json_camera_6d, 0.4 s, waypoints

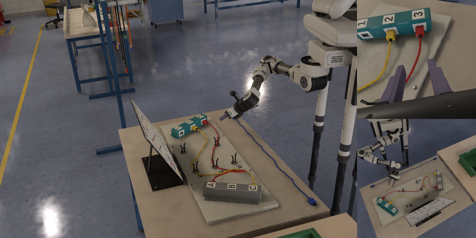R 252 -11 2065, -53 38 76, 64 -40 65, 37. Base. Camera 1080, -8 -89 -46
{"arm": {"position": [0.252, -0.011, 2.065], "rotation": [-0.557, -0.830, 0.034, 0.642, -0.404, 0.651], "gripper": 0.037}, "base": [0.000, 0.000, 0.000]}

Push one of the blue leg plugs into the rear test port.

{"arm": {"position": [0.329, -0.068, 2.186], "rotation": [-0.320, -0.931, 0.176, 0.917, -0.257, 0.307], "gripper": 0.037}, "base": [0.000, 0.000, 0.000]}
